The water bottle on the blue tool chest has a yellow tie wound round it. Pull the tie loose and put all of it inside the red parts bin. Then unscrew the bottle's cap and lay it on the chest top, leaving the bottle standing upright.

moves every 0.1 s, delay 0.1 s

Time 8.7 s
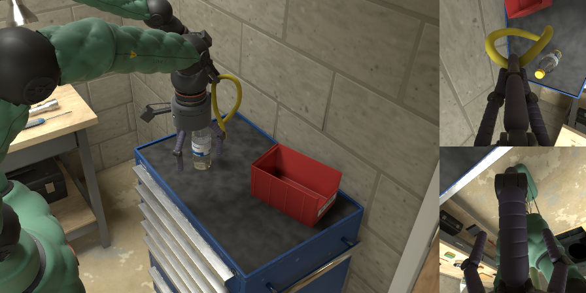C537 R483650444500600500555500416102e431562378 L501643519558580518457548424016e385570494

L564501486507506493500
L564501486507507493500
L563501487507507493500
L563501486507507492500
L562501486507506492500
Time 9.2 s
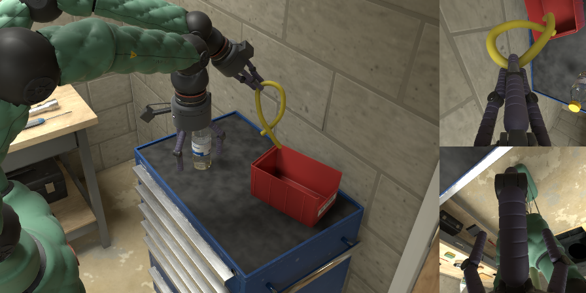C537 R483650444500600500555500416102e431562378 L527644513566572519455559433016e402580490

L560501487506506492500
L551501489505505493500
L538500493504504495500
L521499497
hold
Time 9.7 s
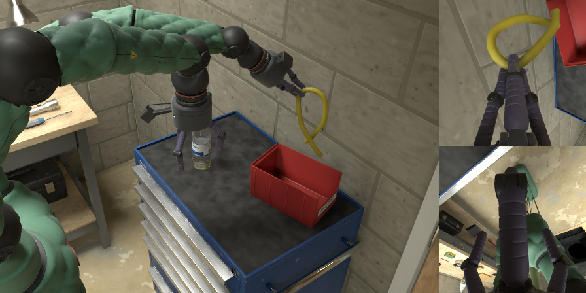C537 R483650444500600500555500416102e431562378 L553646506574564518456568442016e421597484

hold
L497498501500500499500
hold
hold
hold
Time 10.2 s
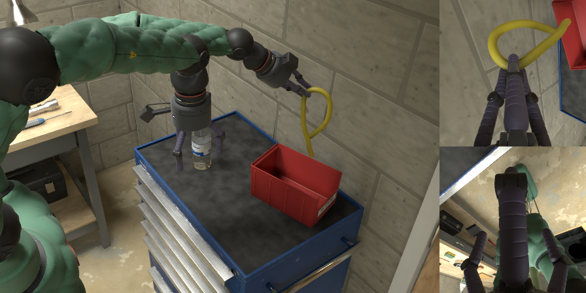C537 R483650444500600500555500416102e431562378 L555645506576563518456569443016e422599483

hold
hold
L495498501
hold
L496498501
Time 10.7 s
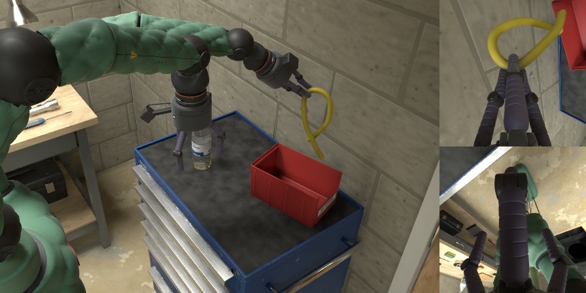C537 R483650444500600500555500416102e431562378 L555646506576563518456569443016e422599483

hold
hold
hold
hold
hold
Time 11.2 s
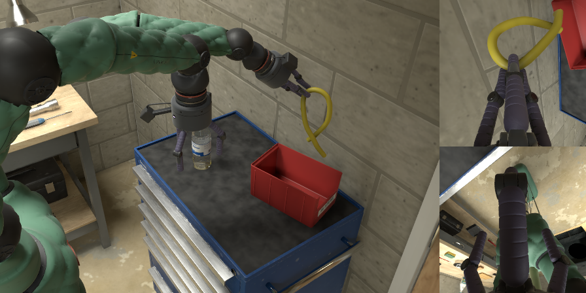C537 R483650444500600500555500416102e431562378 L555646506575563518456569443016e422599484

hold
hold
hold
hold
hold
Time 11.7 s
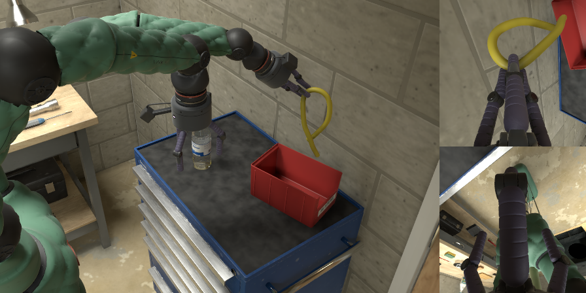C537 R483650444500600500555500416102e431562378 L555646506576563518456569443016e422599484

hold
hold
hold
hold
hold
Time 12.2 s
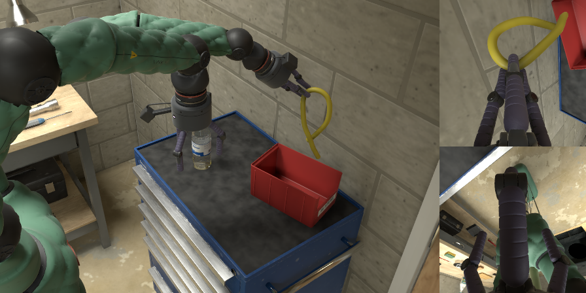C537 R483650444500600500555500416102e431562378 L555646506576563518456569443016e422599484

hold
hold
hold
hold
hold
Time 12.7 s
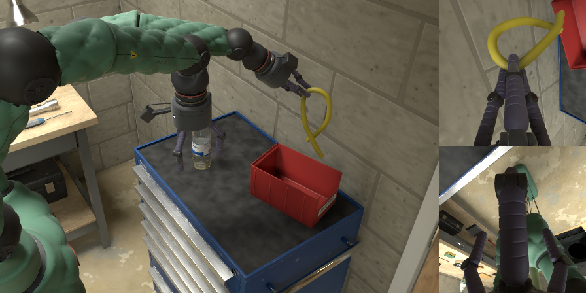C537 R483650444500600500555500416102e431562378 L555646506576563518456569443016e422599484

hold
hold
hold
hold
hold
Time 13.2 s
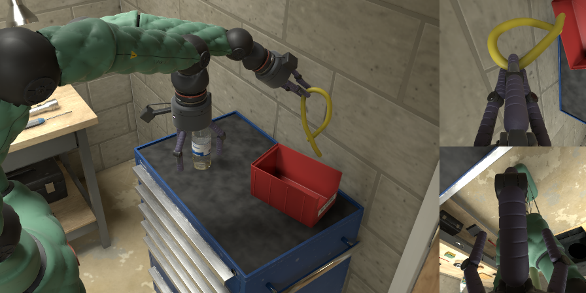C537 R483650444500600500555500416102e431562378 L555646506576563518456569443016e422599484

hold
hold
hold
hold
hold
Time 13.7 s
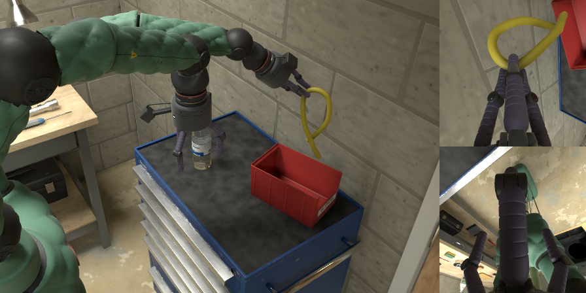C537 R483650444500600500555500416102e431562378 L555646506576563518456569443016e422599484

hold
hold
hold
hold
hold
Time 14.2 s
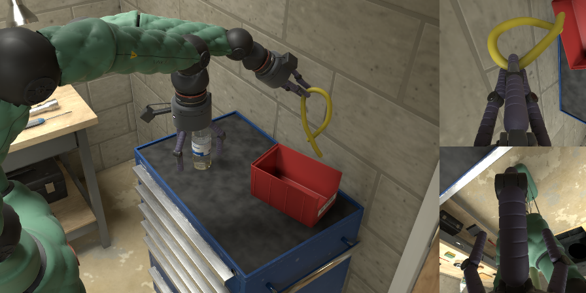C537 R483650444500600500555500416102e431562378 L555646506576563518456569443016e422599484

hold
hold
R495506509503499497500 L498508500
R492513519506499493500 L498519500
R488523531510498488500 L497534500
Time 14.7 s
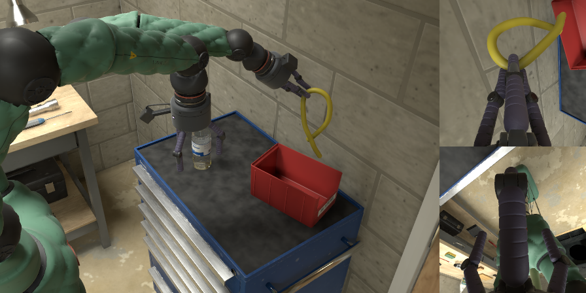C537 R483652445502600502555501417102e431562378 L555647506575563518456569443016e422599484

R486528539513497485500 L497543501500500499500
R484532543514497483500 L497549501
R484533545515497483500 L497553500
R483534546516496483500 L498553499
R483533546516496483500 L498552500
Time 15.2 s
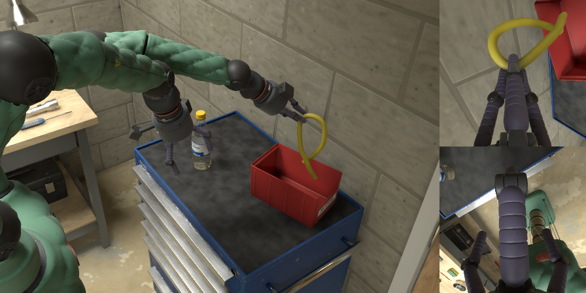C537 R478666463525595520559502419102e428565381 L555669506576563518456569443016e424606485

R483531544516496483500 L498548504501500499500
R483529543515496484500 L497545507
R483529540514496485500 L497539509
R484528539514497485500e484548517 L497537509
R485527538514497485500e485549518 L497534508
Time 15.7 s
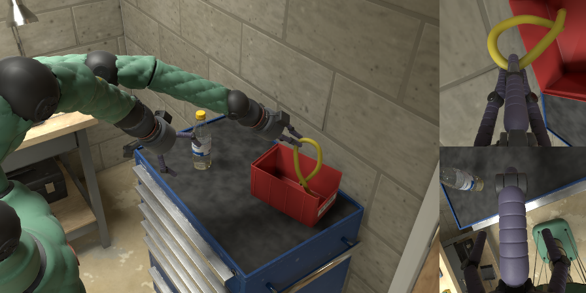C537 R472682484547577542564503423102e423582391 L555692510576562519457570443016e427622487

R485526537513497486500e488546521 L498531506
R486525535513497486500e495538528 L498528505
R486526537513497485500e502532540 L498529503
R484528540515496484500e505533548 L498530503
R483529543515496484500e503541552 L498530502
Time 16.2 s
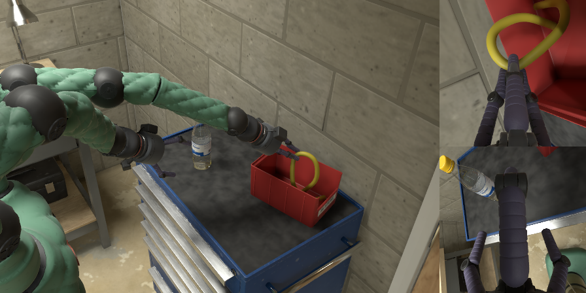C537 R467693499559559555567502426102e421595401 L555705512576562519457570443016e429631487

R484528542515496485500e501546549 L498526502
R488527541514496486500e501550546 L498519501500500500518
R496526540512497488500 L497510500
R506526540509498490500
R517524539506499494500e512543537
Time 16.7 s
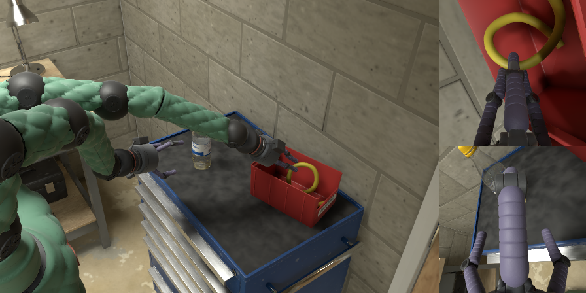C537 R464708520567532567571500430102e422619426 L555715513576562518456570443034e430641487

R524522537503499496500e515538532
R525517531e514530523
R521513523e510526515
R513506513
hold
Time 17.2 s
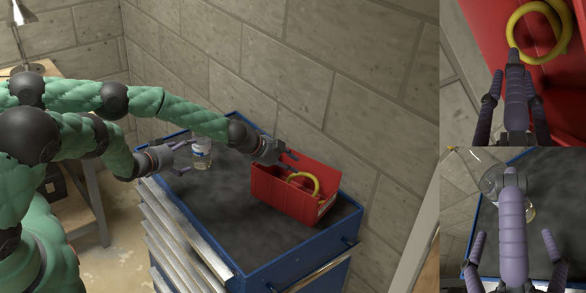C537 R473716533567528569571500430102e426631435 L555715513576562518456570443034e430641487

hold
hold
hold
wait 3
R499496498 L498498497
L498498496
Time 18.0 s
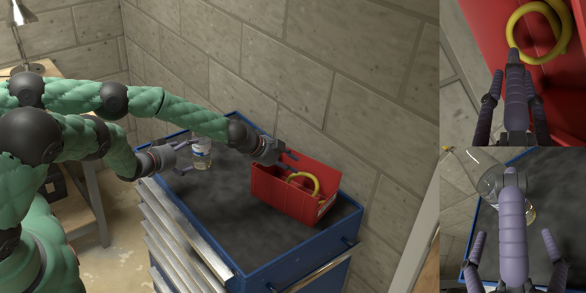C537 R474716534567528569572500430102e427632436 L555715513576562518456570443034e430641487

hold
hold
hold
R506501507 L491492497
R513504515501500500500 L483484495
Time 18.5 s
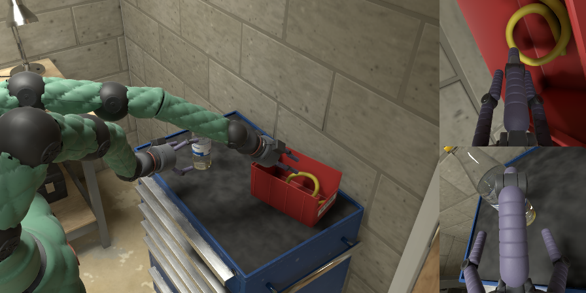C537 R474716533567528569572500430102e427632435 L555715512576562518456570443034e430641487

R521508523 L475473493
R524510527 L470467492500501501503
R526510528 L468465497502504504500
R525509527 L468466504504509509507
R521508523 L469472510506512513500e495441527
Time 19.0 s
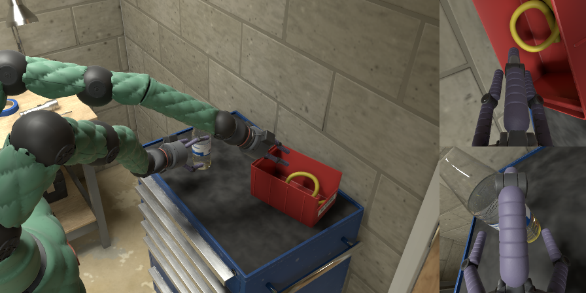C537 R484720543567527569571500430102e430641441 L545705511576563518455570444034e421628487

R517506518500499501460 L469476514507514515510e496448527
R510503510500500501460 L469481514508515515500
R504499504500500500460 L469481514508516515504
R500498500 L469481513508516515500
L470480514507516516500
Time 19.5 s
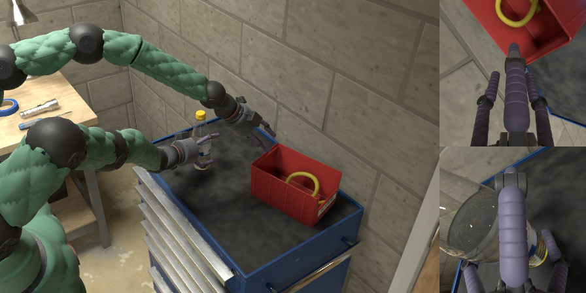C537 R491723551567528569571500430096e432648446 L531694519563577511430563467048e416603499

R500498499500500500460 L470482515507515516503
R500498499500500500460 L470483516507516515505
R500498499500500500490 L469484516506516515500
R499498498501500500490 L469484516506517515500
R499498498501500501490 L469485516505517515500
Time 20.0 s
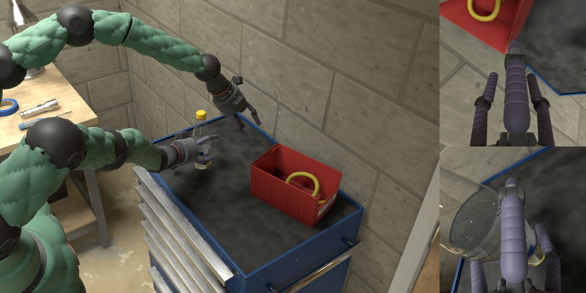C537 R491723551567528569571500430081e433648446 L519687526549587507413549490054e412597502

L469487517504517514500
L469488518503517514500
R499498499500500500500 L468490518503518514503
L467491518502518513500
L467492517501518513500
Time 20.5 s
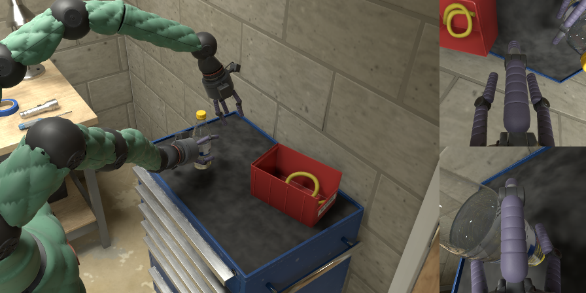C537 R491723551567528569572500430081e433648446 L506682535530595503406529518054e408595506

L467492517501518513500
L468493517501518514500
L468494518501518513500
L470494516501517512500
L474495513500514510500
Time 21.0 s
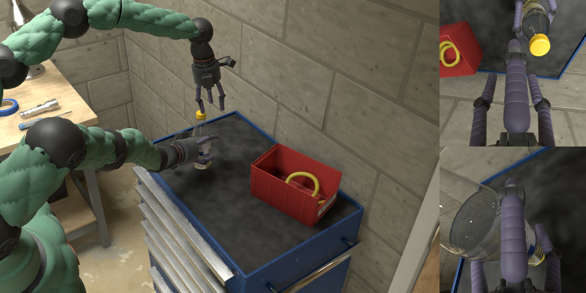C537 R491723551567528569572500430081e433648446 L492679544511599500411510545056e407596510

L480495509500511508500
L489496505500506505500
L495498501
hold
L499498498
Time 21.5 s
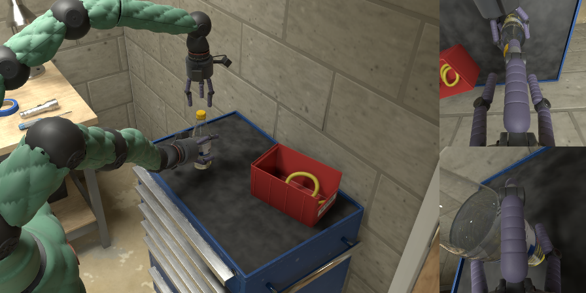C537 R491723551567528569572500430081e433648446 L484678549500600499418501558057e407598512

hold
hold
hold
L500498498
L501498498
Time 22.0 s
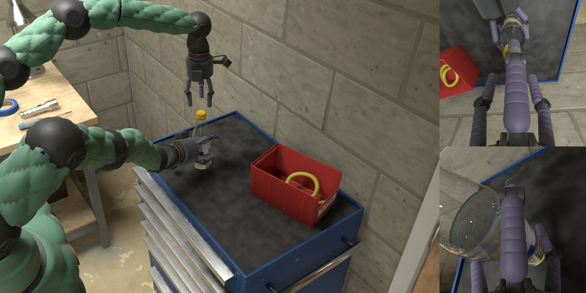C537 R491723551567528569572500430081e433648446 L484678549500600499418501558057e407598512

hold
hold
hold
L499505497501500500497
L500512497501500500494
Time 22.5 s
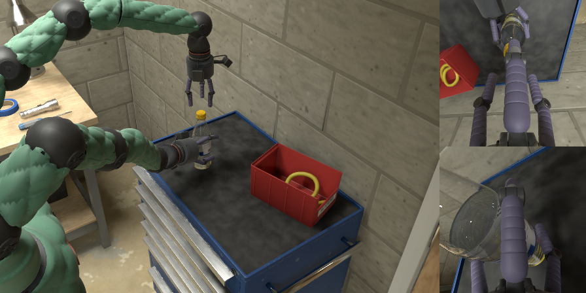C537 R491723551567528569572500430081e433648446 L485678549500600499418501558056e407598511

L500519497
L500520498501500500500
L499519498
L499515498
L499509498
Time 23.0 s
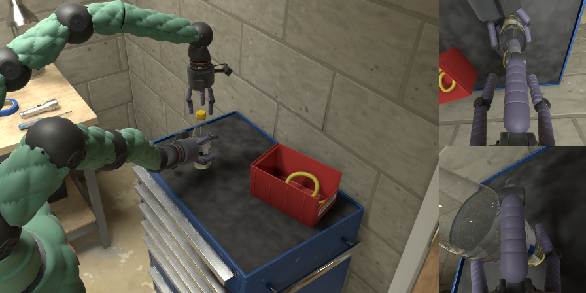C537 R491723551567528569572500430081e433647446 L485686549500600500418500558057e408601512

hold
hold
L499498498500500500460
L499498498500500500460
L499498498500500500460
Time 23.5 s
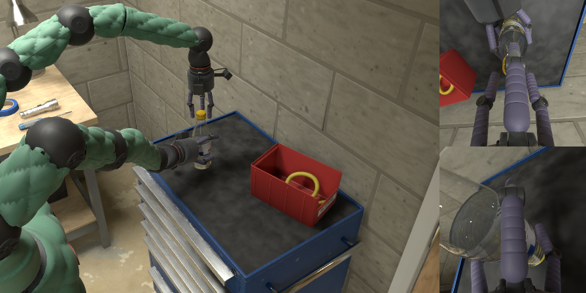C537 R491723551567528569572500430081e433647446 L485689549500600500418500558035e408602512

L500498499500500500469
L500498499501498500500
L500498498501489500500
L499498498501477500500
L500498498500459499500
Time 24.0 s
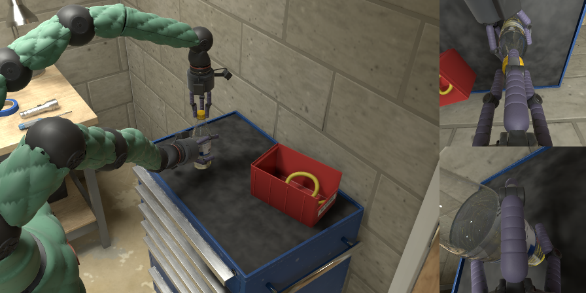C537 R491723551566528569572500431081e433647445 L485689549499600500416499555030e409602512

L500498499500445499500
L499498499500437500500
L499498498500435500500
L499498498500435500500
L499498497500436500500
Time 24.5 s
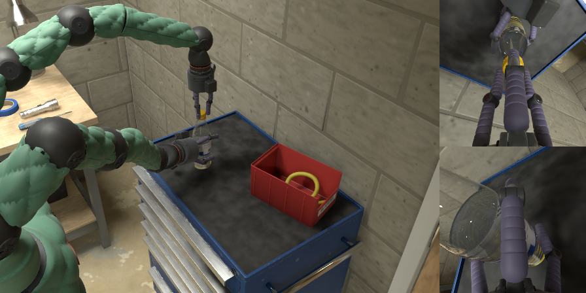C537 R491723551567528569572500430081e433647446 L485689549500600500402500478030e408602512

L500498498500436500500
L500498498500436500500
L500498498499435500500
L499498497499435500500
L499498497499435500500
